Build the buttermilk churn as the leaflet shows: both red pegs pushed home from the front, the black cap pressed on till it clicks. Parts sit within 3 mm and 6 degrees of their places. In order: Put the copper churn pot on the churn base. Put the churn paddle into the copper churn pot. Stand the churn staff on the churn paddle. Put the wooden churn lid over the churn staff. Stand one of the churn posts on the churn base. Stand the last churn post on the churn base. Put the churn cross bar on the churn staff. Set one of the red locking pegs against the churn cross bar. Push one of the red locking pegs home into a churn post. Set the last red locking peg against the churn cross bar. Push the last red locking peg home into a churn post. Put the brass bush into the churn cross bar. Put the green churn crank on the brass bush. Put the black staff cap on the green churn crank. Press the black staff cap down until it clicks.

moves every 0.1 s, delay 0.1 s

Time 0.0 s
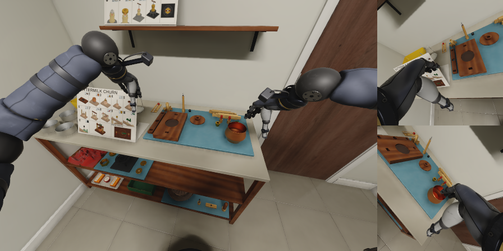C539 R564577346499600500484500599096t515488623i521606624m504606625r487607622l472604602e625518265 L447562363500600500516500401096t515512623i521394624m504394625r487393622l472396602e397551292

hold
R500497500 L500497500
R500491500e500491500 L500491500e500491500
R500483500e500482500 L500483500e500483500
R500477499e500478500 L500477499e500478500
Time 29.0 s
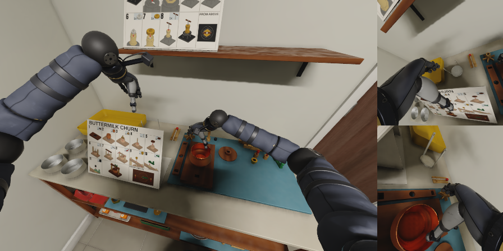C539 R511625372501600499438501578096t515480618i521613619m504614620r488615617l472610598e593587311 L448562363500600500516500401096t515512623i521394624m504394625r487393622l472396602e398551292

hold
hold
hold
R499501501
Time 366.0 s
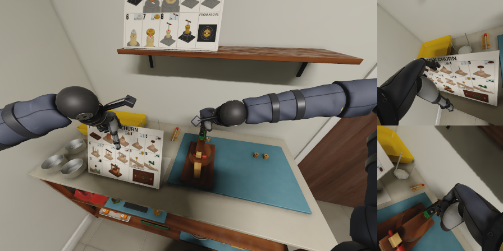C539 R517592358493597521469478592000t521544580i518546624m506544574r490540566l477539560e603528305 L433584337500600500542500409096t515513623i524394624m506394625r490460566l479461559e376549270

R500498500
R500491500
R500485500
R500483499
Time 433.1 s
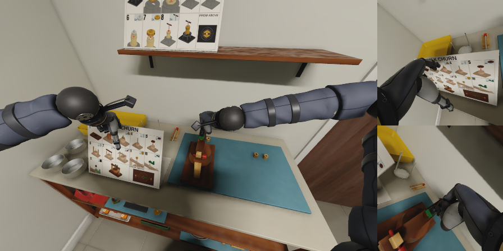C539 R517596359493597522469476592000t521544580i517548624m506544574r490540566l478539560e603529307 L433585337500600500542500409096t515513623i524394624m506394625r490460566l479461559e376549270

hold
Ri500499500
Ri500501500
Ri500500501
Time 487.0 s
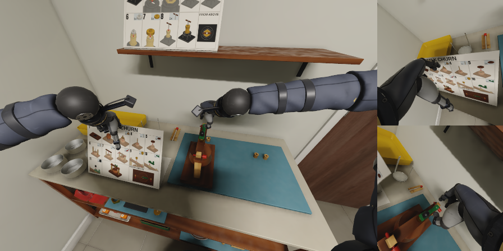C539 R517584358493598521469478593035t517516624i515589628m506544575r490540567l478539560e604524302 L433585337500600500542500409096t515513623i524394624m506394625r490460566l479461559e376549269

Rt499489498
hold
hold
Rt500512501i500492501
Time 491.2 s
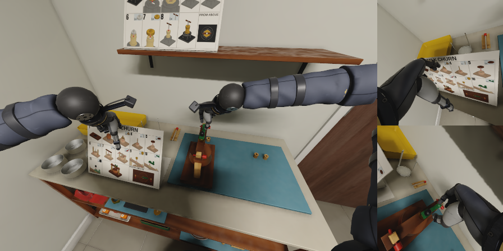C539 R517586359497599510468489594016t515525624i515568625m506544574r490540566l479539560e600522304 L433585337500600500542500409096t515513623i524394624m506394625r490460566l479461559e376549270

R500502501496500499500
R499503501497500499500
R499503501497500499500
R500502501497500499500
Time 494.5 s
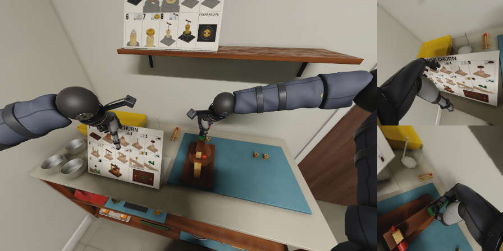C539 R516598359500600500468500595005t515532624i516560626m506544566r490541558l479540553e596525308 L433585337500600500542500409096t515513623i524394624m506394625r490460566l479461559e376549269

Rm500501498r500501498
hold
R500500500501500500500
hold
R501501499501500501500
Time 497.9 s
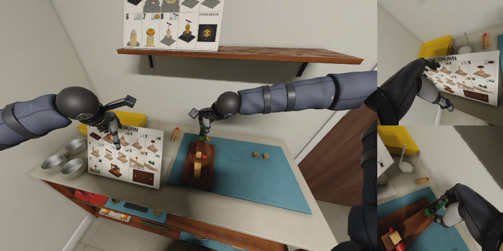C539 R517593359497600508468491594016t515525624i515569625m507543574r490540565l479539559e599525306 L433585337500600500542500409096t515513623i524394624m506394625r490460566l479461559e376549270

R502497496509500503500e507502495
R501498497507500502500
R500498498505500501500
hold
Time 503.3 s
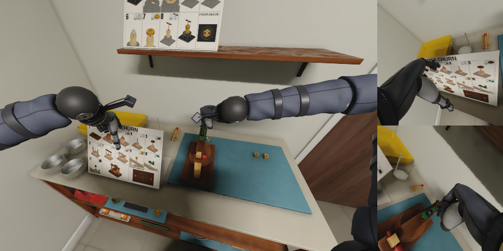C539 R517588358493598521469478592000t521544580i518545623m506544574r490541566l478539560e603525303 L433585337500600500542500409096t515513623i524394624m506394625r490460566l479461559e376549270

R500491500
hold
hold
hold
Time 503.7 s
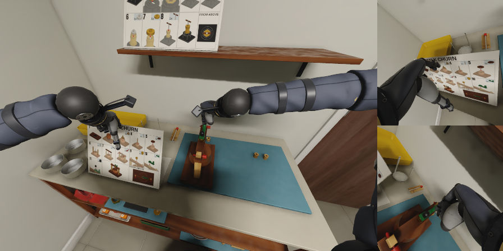C539 R517584358493598521469478592000t521544580i518545623m506544574r490541566l478539560e604523302 L433585337500600500542500409096t515513623i524394624m506394625r490460566l479461559e376549269

Rt500501502i499504501
Rt499499517i497518505
Rt497482538i497538505
Rt495454540i497547501l501500500
Rt496450524i500541497
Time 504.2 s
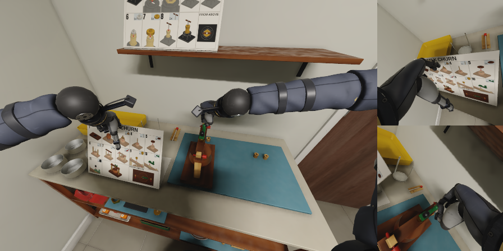C539 R517584358493598521469478592006t519536609i515569629m506544574r490541566l478539560e604523302 L433585337500600500542500409096t515513623i524394624m506394625r490460566l479461559e376549270

Rt497462506i500529495
hold
Rt499493499
hold
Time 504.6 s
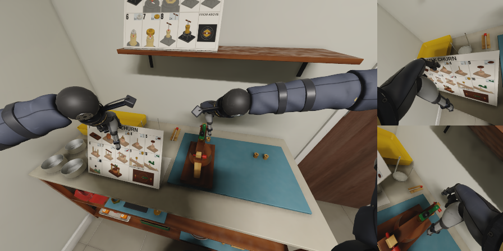C539 R517584358493598521469478592070t515489623i515605624m506544574r490541566l478539560e604523302 L433585337500600500542500409096t515513623i524394624m506394625r490460566l479461559e376549270

Rt500507501i500491502
Rt500514502i500483502
Rt500514501i500484501
Ri500489500
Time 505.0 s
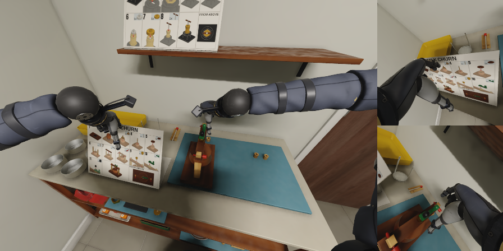C539 R517584358493598521469478592056t515497624i515593626m506544574r490541566l478539560e604523302 L433585337500600500542500409096t515513623i524394624m506394625r490460566l479461559e376549269

Ri500489500
Rt500501498i500488500
Rt500502498i500489500
Rt500509500i500489500
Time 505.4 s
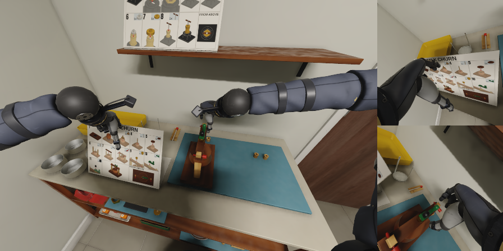C539 R517584358493598521469478592042t515504625i515578626m506544574r490541566l478539560e604523302 L433585337500600500542500409096t515513623i524394624m506394625r490460566l479461559e376549270

Rt500512500i500494500
Rt500511500i500495500
Rt500510500
hold
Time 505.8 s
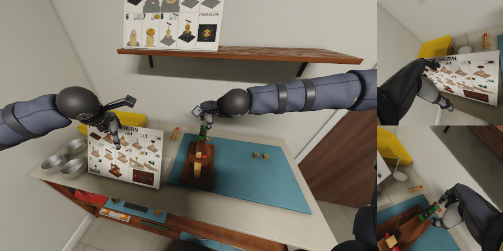C539 R517584358493598521469478592026t515516625i515570626m506544574r490541566l478539560e604523302 L433585337500600500542500409096t515513623i524394624m506394625r490460566l479461559e376549270

Rt501507499i501490498m500500499r500500499l501500499
Rt500502500i500499500m500500501r500499500l501500500
Rt500506499i500495499m500500501
Rt499502500i499505500r500500501
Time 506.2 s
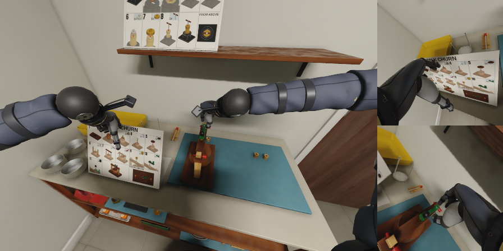C539 R517584358493598521469478592017t516523624i516565625m506543574r490540566l479539559e604523302 L433585337500600500542500409096t515513623i524394624m506394625r490460566l479461559e376549270

hold
hold
hold
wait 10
R500501501498500500500
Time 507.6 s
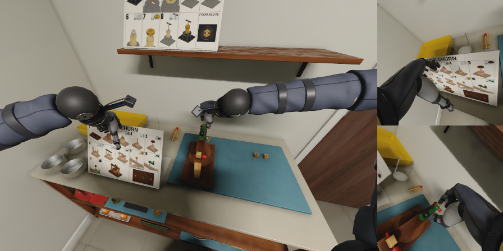C539 R517584358493598521469478592016t515525624i515569625m506544575r490540566l479539560e604523302 L433585337500600500542500409096t515513623i524394624m506394625r490460566l479461559e376549270

R500502501497500499500
R500503501497500499500
R499503501497500499500
R499503501496500499500
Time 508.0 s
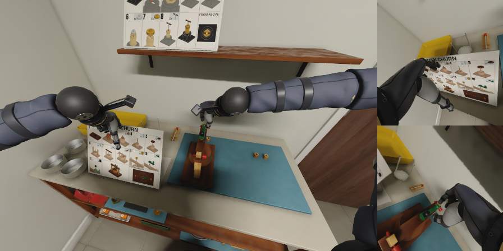C539 R517585358494598518469481593016t515525624i515569625m506544575r490540566l479539560e603523302 L433585337500600500542500409096t515513623i524394624m506394625r490460566l479461559e376549269

R499502501496500499500
R499502501496500499500
R500502501497500498500
R500503501497500498500
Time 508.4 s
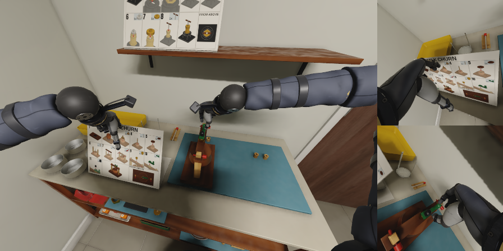C539 R516586359496599512468487594016t515525624i515569625m506544575r490540566l479539560e601522303 L433585337500600500542500409096t515513623i524394624m506394625r490460566l479461559e376549270

R499503501496500499500e495496501
R499503501496500499500
R500502501497500499500
R500502501497500499500
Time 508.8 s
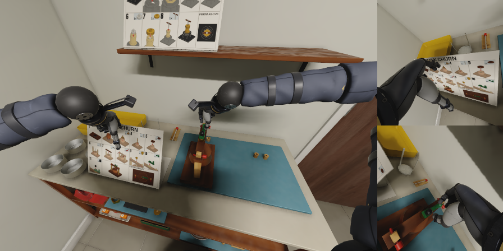C539 R516587359498600507468493595016t515525624i515569625m506544575r490540566l479539560e599521304 L433584337500600500542500409096t515513623i524394624m506394625r490460566l479461559e376549269

R500502501496500499500
R499503501496500499500
R499505501497500499500
R500509500
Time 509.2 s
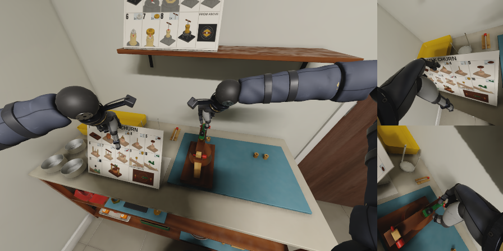C539 R516588359500600501468499595016t515525624i515569625m506544575r490540566l479539560e597521305 L433584337500600500542500409096t515513623i524394624m506394625r490460566l479461559e376549270

R500513500
R501514500
R501514500
R500515500
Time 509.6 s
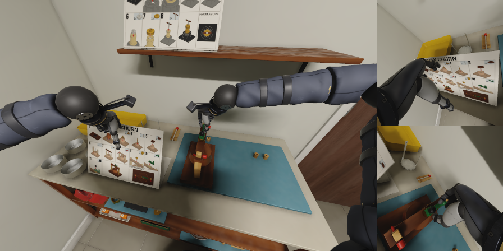C539 R516593359500600500468500595016t515525624i515569625m506544575r490540566l479539560e597523307 L433584337500600500542500409096t515513623i524394624m506394625r490460566l479461559e376549270

R500513500
R500508499
hold
R500500500
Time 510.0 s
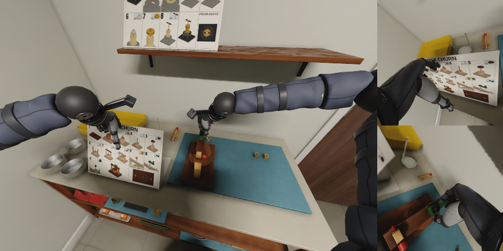C539 R516598359500600500468500595016t515525624i515569625m506544575r490540566l479539560e597526308 L433584337500600500542500409096t515513623i524394624m506394625r490460566l479461559e376549269

hold
Rt500504500i500498500
Ri500497500
Rt500504500
Rt500504500i500497500
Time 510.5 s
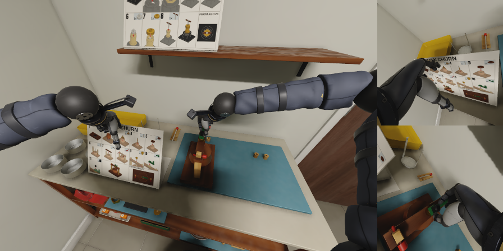C539 R516598359500600500468500595013t515528624i515567625m506544575r490540566l479539560e597526308 L433584337500600500542500409096t515513623i524394624m506394625r490460566l479461559e376549269

Ri500497500
Rt500503500i500497500
Rt500503500i500497500
Rt500501500i500497500
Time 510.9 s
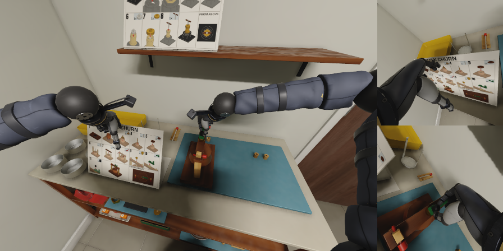C539 R516598359500600500468500595008t515531624i515564625m506544575r490540566l479539560e597526308 L433584337500600500542500409096t515513623i524394624m506394625r490460566l479461559e376549270

Ri499500500
Rt501506499i501495499m500500498r500500499l500500499
Rt501508498i501494498m500500497r500500497l500500497
Rm500500497
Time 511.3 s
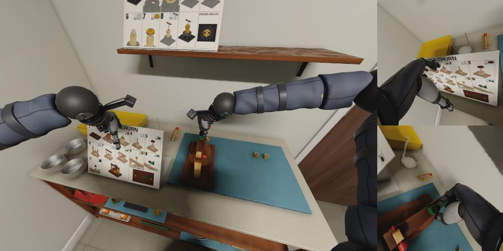C539 R516598359500600500468500595007t515531624i515564625m506544575r490540566l479539560e597526308 L433584337500600500542500409096t515513623i524394624m506394625r490460566l479461559e376549270

Rt501508498i501493498m500500497r500500497l501500497
Rt500508498i501492498m500500497r500500497l501501497
Rm500500497r500500497
R500499500m500500497r500500497l500500498e498497500
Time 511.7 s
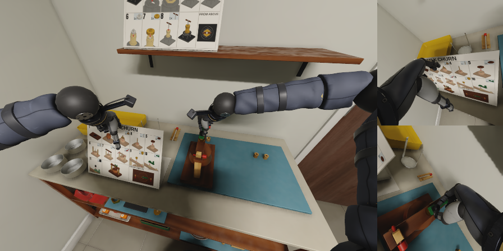C539 R516598359500600500468500595005t515533624i516563625m506544571r490540563l479539556e597526308 L433584337500600500542500409096t515513623i524394624m506394625r490460566l479461559e376549270

Rt501509498i501492498m500500497r500500497l500500498e498495499
Rt501509497m500500497l500500498
Ri501491497m500500497r500501498l500501498
Rt501510497i501490497m500500497
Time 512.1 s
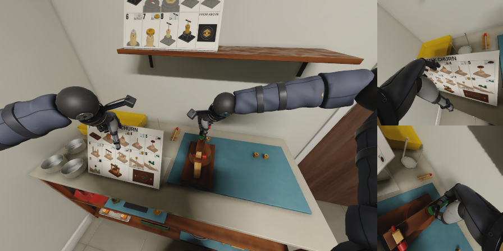C539 R516598359500600500468500595005t515533624i515563625m506544566r491540559l479540553e596524308 L433585337500600500542500409096t515513623i524394624m506394625r490460566l479461559e376549270

Rr499501499l500501499
Rm500501498r499501499l500501499
R500500499t501511497i502490497
Ri502489497r500501499
R501501499501500501500r500501499l500501500
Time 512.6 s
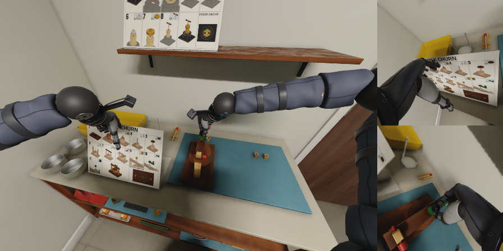C539 R516598359500600500468500595005t515533624i515562625m506545563r490541557l478541551e596524308 L433584337500600500542500409096t515513623i524394624m506394625r490460566l479461559e376549270

Rt501512497
R501501499501500501500t501512496i501488496r500501499
R500501499
R500501499t501512496i502487496
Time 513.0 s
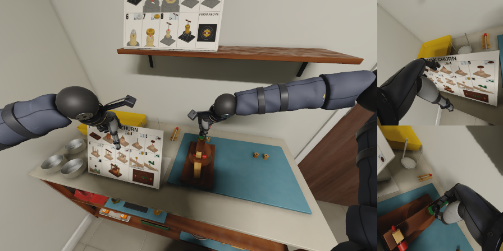C539 R516599359499600501468498595005t515534624i515563625m506545563r490542556l478542551e597525308 L433584337500600500542500409096t515513623i524394624m506394625r490460566l479461559e376549270

Rt501513496
Ri502487496
hold
Rt501510497i502490497
Rt500503499i500496499
Rt500499500i500501500
Rt500498500i500502500
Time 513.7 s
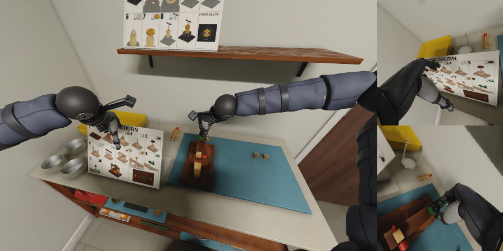C539 R516599359499600501468498595006t515533624i515563625m507545563r490543556l478542551e597525308 L433584337500600500542500409096t515513623i524394624m506394625r490460566l479461559e376549270

Rt500497500i500503500
Rt500496500i500504500
Rt500494500i500504500m500499505r500500503l501498503
Ri500502500m500499506r500499504l500499503
Ri500501500m500500506r500498507l500499504
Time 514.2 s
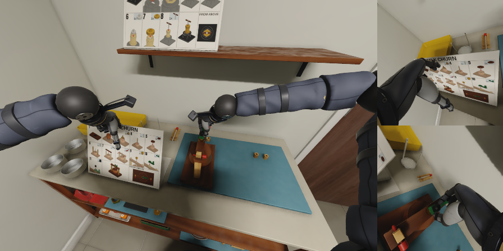C539 R516599359499600501468498595013t515528624i515568625m507545564r490543556l478542552e597525308 L433584337500600500542500409096t515513623i524394624m506394625r490460566l479461559e376549269

Rm500500506r500499504l500499502
Rm500500505r500501503l501498504
Rm500499504r500500502
Rm500500502r500500502l501499503
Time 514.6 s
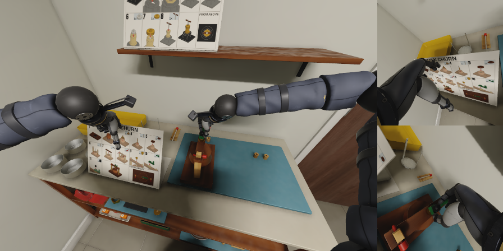C539 R516599359499600501468498595016t515525624i515569625m507544571r490541562l478540555e597525308 L433584337500600500542500409096t515513623i524394624m506394625r490460566l479461559e376549270

hold
R500499500r500499501l500500501
R500492500r500499501
R500485500501500500500r500499501
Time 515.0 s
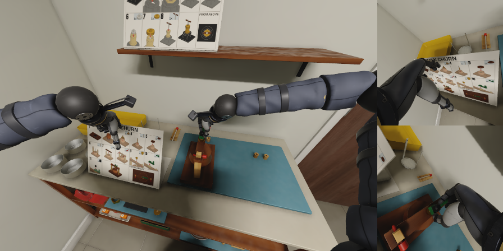C539 R516598359499600501468498595016t515525624i515569625m507544574r490541565l479539559e597525308 L433584337500600500542500409096t515513623i524394624m506394625r490460566l479461559e376549269

R501486499504500501500
R501491497507500502500
R501494497509500503500
R502495497510500503500
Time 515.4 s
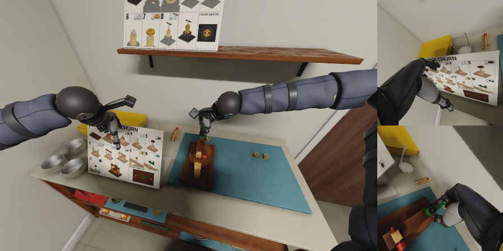C539 R517593359497600509468491594016t515525624i515569625m507544574r490540566l479539559e599524306 L433584337500600500542500409096t515513623i524394624m506394625r490460566l479461559e376549270

R501497497509500502500
R501498498507500502500
R500499499
hold
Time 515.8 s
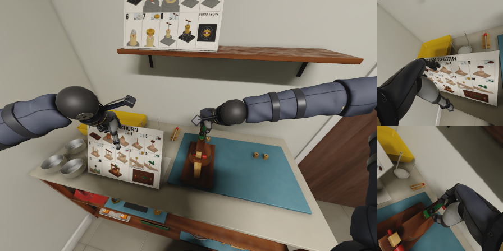C539 R517592358493598521469478592016t515525624i515569625m507544574r490540566l479539559e603526304 L433584337500600500542500409096t515513623i524394624m506394625r490460566l479461559e376549270

hold
Ri500501500
Rt515505501i500509501m499500505r500500502
Rt540524492i501536497m498511532r499500516l500500505
Rt550544477i504556485m496554551r496526548l497508530
Rt535558461i507556476m497597529r492577546l487543544
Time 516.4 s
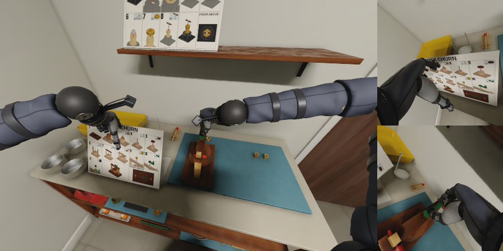C539 R517592358493598521469478593016t533532624i515582626m506544585r490539570l479538560e603527304 L433584337500600500542500409096t515513623i524394624m506394625r490460566l479461559e376549270

Rt502558455i509538476m500596493r493597516l480577523
Rt487538471i508517486r496573487l482570498
Rt491515488i504504496m502511492l492534488
Rt497500501i499493508m500493506r500510491l498508493
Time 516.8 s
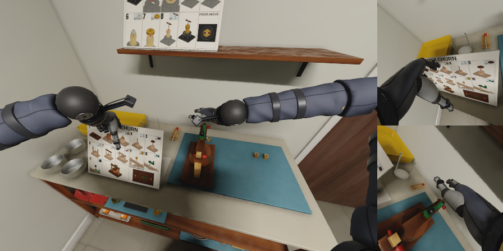C539 R517592358493598521469478593032t566594581i524639602m503643612r482624614l462597603e603527304 L433584337500600500542500409096t515513623i524394624m506394625r490460566l479461559e376549269

Rt498485510i491462525m499453521r501482511l500495503
Rt489472513i491430527m500412500r504429513l508462512
Rt477460508i495421514m502412467r507404480l517430493
Rt468459496i499451501m503446452r506428453l517435466
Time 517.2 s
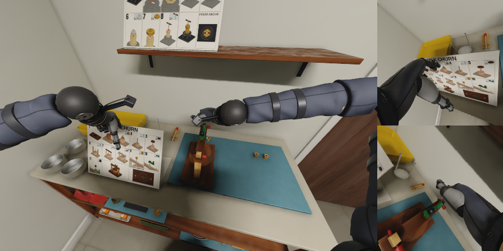C539 R517592358493598521469478593000t554588586i518602625m503597626r484612618l460603599e603527304 L433584337500600500542500409096t515513623i524394624m506394625r490460566l479461559e376549269

Rt477472493i500481497r503472454l505465460
Rt487483495i500494498l505492474
Rt493493496m500499494r501500492l503500491
Rt497498498m500500496l501500496
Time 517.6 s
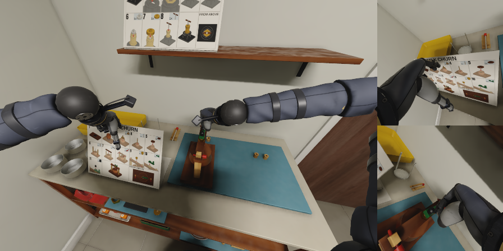C539 R517592358493598521469478593000t525547583i516552626m506544578r490540569l476539564e603527304 L433584337500600500542500409096t515513623i524394624m506394625r490460566l479461559e376549270

R500502500t497499498
R499505500t499500499
R499506500t499500499e497500502
R500506500i500502501e498500502
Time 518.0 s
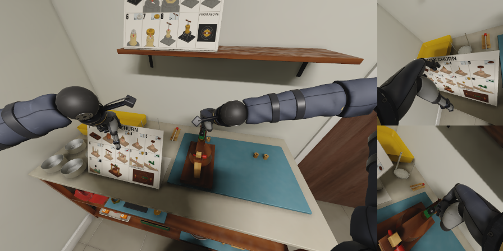C539 R517593358493598521469478593000t521544581i517546624m506544574r490540566l477539560e603527305 L433584337500600500542500409096t515513623i524394624m506394625r490460566l479461559e376549270

R500507500i500502501e499502502
R500508500
R500507500
R501509499
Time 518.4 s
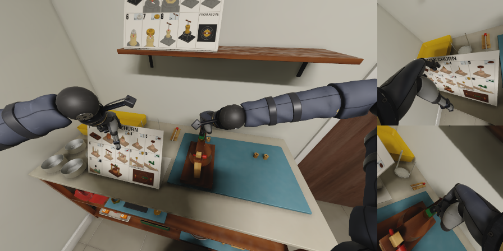C539 R517596358493598521469478592000t521544580i518547624m506544574r490540566l477539560e602528305 L433585337500600500542500409096t515513623i524394624m506394625r490460566l479461559e376549270

R501512499
R501514499i499501500
R502515500
hold
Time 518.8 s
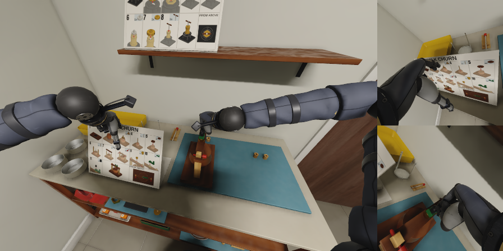C539 R516596359492597522469476592000t521544580i517548625m506544574r490540566l477539560e603529307 L433584337500600500542500409096t515513623i524394624m506394625r490460566l479461559e376549270

Ri500499500
hold
hold
R502508501i499500500
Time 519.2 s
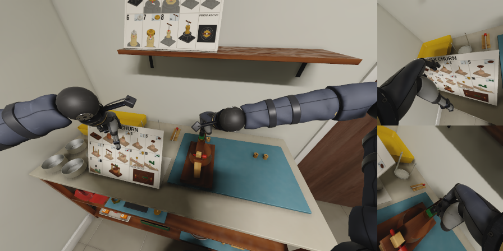C539 R516596359492597523469476592000t521544580i517548625m506544574r490540566l477539560e603529307 L433584337500600500542500409096t515513623i524394624m506394625r490460566l479461559e376549270

R502503501
R502498501
R501492500
R500487500i499500500
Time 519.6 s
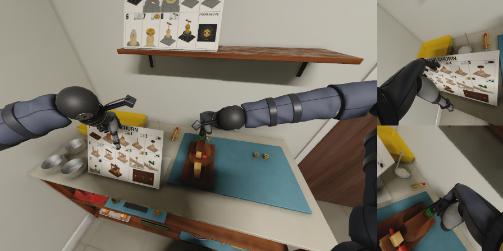C539 R517596358493598521469478592000t521544580i517548625m506544574r490540566l477539560e603528305 L433585337500600500542500409096t515513623i524394624m506394625r490460566l479461559e376549269

R500487500i499500500e499491496
R500493499i501500500
Ri501500500
R500500500i500501500
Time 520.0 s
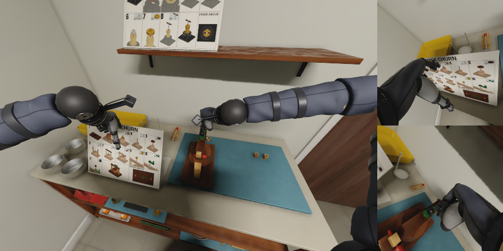C539 R517591358493598521469478592000t521544580i517548625m506544574r490540566l477539560e603525304 L433584337500600500542500409096t515513623i524394624m506394625r490460566l479461559e376549270

Ri499500500
R501500501
R505501507
R510502514
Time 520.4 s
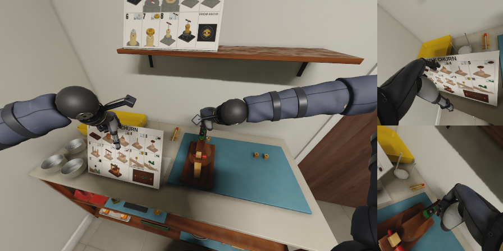C539 R517591358493598521469478593000t521544580i517548625m506544574r490540566l477539560e603525304 L433584337500600500542500409096t515513623i524394624m506394625r490460566l479461559e376549270

R514503519
R515503520
R514503519e508514500
R512504517
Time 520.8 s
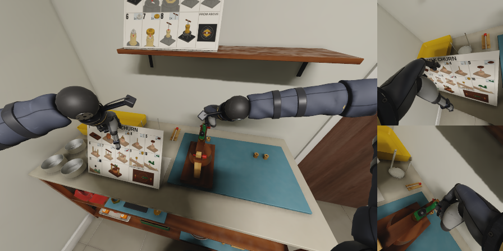C539 R521592365493598520469478593000t521544580i517548625m506544574r490540566l477539560e606528303 L433584337500600500542500409096t515513623i524394624m506394625r490460566l479461559e376549269

R508508511
R503511506
R500511502
R498509501
